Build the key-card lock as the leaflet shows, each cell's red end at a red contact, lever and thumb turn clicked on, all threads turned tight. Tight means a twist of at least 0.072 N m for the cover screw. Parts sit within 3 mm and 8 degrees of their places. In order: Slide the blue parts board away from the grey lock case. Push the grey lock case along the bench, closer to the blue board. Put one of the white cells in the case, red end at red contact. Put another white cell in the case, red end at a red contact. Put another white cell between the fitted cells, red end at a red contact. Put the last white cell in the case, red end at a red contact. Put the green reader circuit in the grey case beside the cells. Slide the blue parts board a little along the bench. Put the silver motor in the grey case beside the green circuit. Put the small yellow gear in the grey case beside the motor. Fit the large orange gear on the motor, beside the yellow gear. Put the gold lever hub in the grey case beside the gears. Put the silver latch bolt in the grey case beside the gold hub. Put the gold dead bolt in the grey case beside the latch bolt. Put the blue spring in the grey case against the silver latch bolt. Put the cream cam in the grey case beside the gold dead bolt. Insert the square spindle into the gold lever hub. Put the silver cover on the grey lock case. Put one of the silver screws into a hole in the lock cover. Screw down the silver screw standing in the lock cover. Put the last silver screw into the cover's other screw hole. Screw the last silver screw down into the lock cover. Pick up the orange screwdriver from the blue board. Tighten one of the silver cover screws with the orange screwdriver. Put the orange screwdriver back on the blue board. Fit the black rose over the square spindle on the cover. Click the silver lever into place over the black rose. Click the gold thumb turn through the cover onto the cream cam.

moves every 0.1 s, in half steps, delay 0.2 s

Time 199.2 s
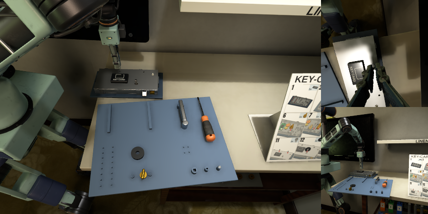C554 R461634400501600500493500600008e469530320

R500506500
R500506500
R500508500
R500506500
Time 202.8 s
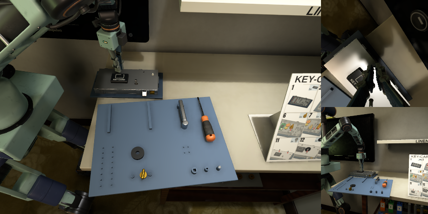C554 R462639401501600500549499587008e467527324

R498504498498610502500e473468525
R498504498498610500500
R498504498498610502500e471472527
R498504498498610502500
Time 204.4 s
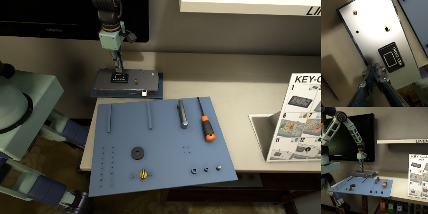C554 R462639400500600500479500402008e444506343

R500504500500440502507e527516483
R500504500500414500500
R500500500500396498500
R500500500500388500500e535524471
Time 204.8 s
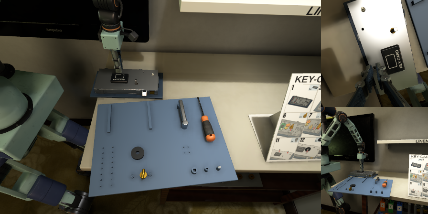C554 R462639400499600499501499400015e447507341

R500500500500388500500
R500500500500388500500
R498500500500390500500e535530471
R500502500500390500500
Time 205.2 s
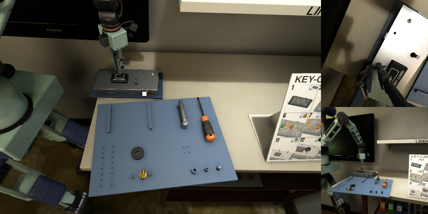C554 R462639400500600499574500433015e453512335

R500502500502388500500
R498500500502388498500e531532473
R500500498500388498500
R500500500500388500500
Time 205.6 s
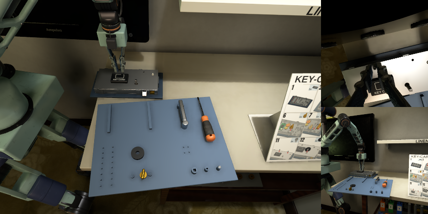C554 R462639401500600499599500511015e461518330

R498500502500388500500e529538479
R500500500500388498500
R500500500500392498500
R500500500500408500500e521534483
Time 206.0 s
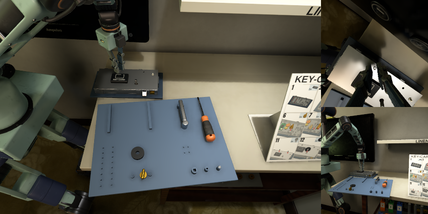C554 R462639401501600500556500583015e467526324

R500502500500434500485
R500502500500488500500
R498500500500544500500
R498500500500584500500e484474511
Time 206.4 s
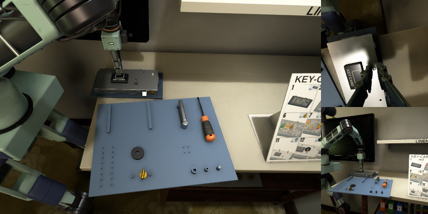C554 R462639400501600500491500600014e471533321

R500500500500604500500
R500500500500612502500
R500500498500612502500e475464521
R500500498498612502500
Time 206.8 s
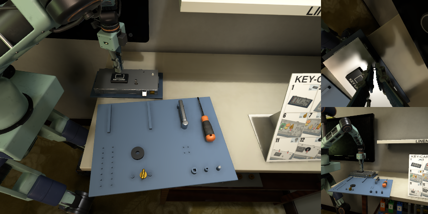C554 R462640401501600500544499590008e468528324

R500500498498612502500e473468525
R500500498498612502500
R500500498498612502500
R500500498498612500500e469470527
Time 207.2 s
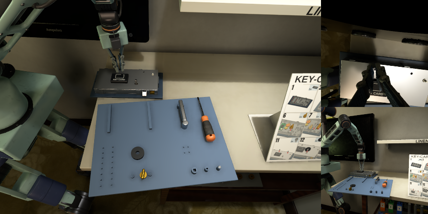C554 R462640401500600500597500526008e462520328

R500502498498612500500
R500502498498614502500
R500502498498612502500
R500502498500612500500e469478525
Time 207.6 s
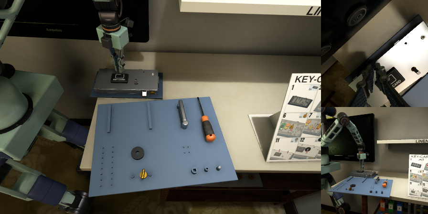C554 R462640401500600500583500444008e455513334

R500502498500610500500
R500502500498594500500
R500500500498570500500
R500500500500538500500
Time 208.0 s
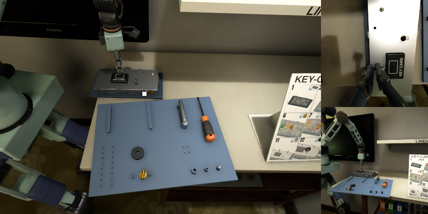C554 R462640401499600500512500401008e448508340

R500500500500512500500
hold
hold
R500500500500472500510
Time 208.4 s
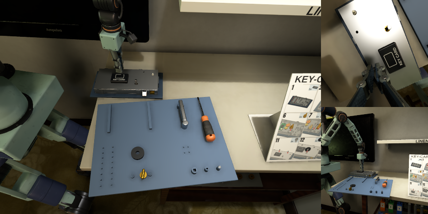C554 R462640400499600500479500402008e445506342

R500500500500440500507e521512483
R500500500500414500500
R500500500500396500500
R498500500500388498500e533524473
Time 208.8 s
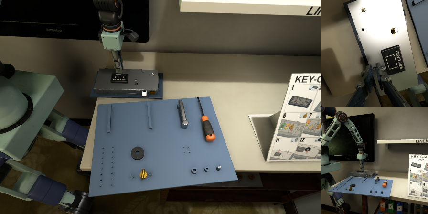C554 R462639400499600500501500400018e447507341

R500500500500388498500
R500500500500390500500
R498500500500390500500
R500502500500390500500e535532473
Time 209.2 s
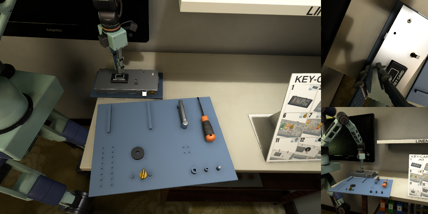C554 R462639400500600499574499433015e454512335

R500502500500388500500
R500500500500386500500
R498500500500388500500e531534475
R498500500502388500500
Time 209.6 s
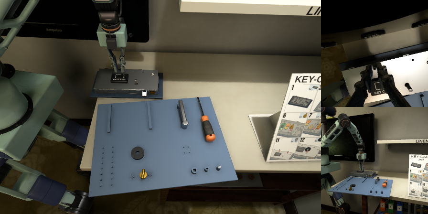C554 R462640400500600499599500511015e461519329

R498500500502388500500e527538477
R498500500500390498500
R500502500500392498500e525536483
R500500500500406500500
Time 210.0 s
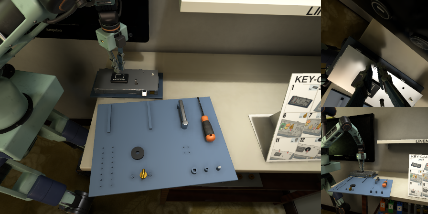C554 R462639400500600500556500583015e467527324

R500500500500432500485
R500500500500490500500
R500502500500544500500e492488504
R500502500500584500500
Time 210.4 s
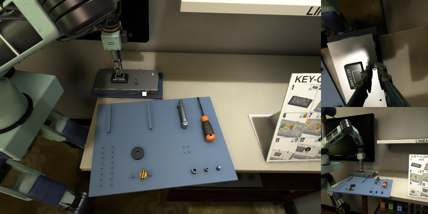C554 R462639400500600500491500600013e471533321

R500502500500604500500e479468517
R500502498498612500500
R500502498498612502500
R500502498498612502500e475468521
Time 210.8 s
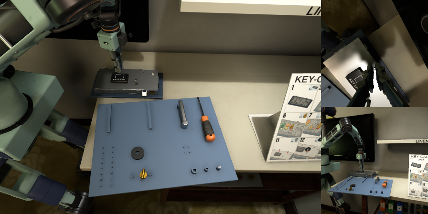C554 R462639401501600500543499590008e468528323

R500502496498612502500
R500502496498612502500
R500502496498614502500e471468525
R500502496498612500500
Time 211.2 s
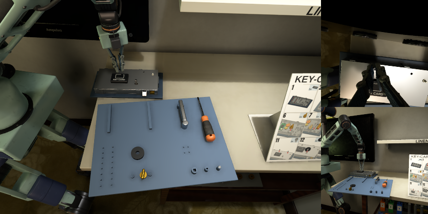C554 R462639401500600500596500527008e462521328

R500502496498612502500
R500502496498612502500e469474527
R498502496498612500500
R498502498498612500500e469478527
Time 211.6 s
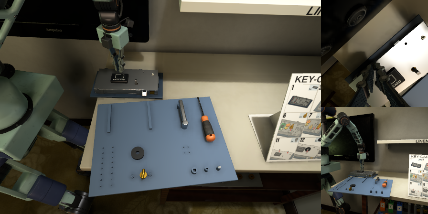C554 R462639401500600500583500444008e455513334

R498502498498610502500
R500502498500592502500
R500502500500570500500
R500502500498540500500
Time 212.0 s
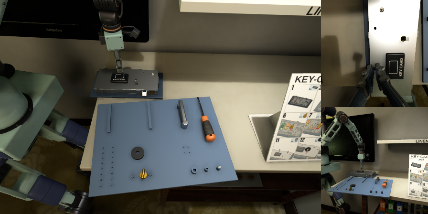C554 R462639401499600500513500401008e449508339

R500502500498514500500
hold
hold
R500502500500470500510
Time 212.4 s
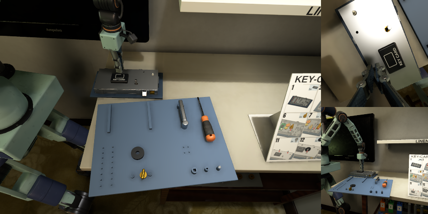C554 R462639400499600500479500402008e445507342

R500500500500438500507
R498502500500414500500e529518477
R500500500500396500500
R500500500500388500500
